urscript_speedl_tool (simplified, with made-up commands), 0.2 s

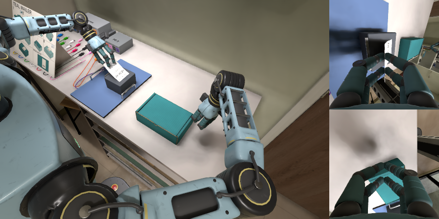R 161 583 381, -20 98 -2, -79 -17 -59, 0, tips 19 -6 130, 19 7 131, -19 6 130, -19 -7 130. L -256 574 726, 53 77 -35, 64 -64 -42, 0, tips 19 7 131, 19 -5 131, -19 -4 131, -19 8 131. Base. Camera 1591, 3 80 61, 100 -3 0

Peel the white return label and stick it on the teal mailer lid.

right: speedl(in_tool([0.000, 0.000, 0.000, 0.00, 0.00, 0.00]), a=5)
right: rq_move(255)
right: set_thumb([0.000, 0.000, 0.000])
right: set_index([0.000, 0.000, 0.000])
right: set_middle([0.000, 0.000, 0.000])
right: set_ring([0.000, 0.000, 0.000])
left: speedl(in_tool([0.001, 0.161, -0.087, 0.00, 0.00, 0.00]), a=5)
left: rq_move(254)
left: set_thumb([0.000, 0.000, 0.000])
left: set_index([0.000, 0.000, 0.000])
left: set_middle([0.000, 0.000, 0.000])
left: set_ring([0.000, 0.000, 0.000])
set_base([0.000, 0.000, 0.00])
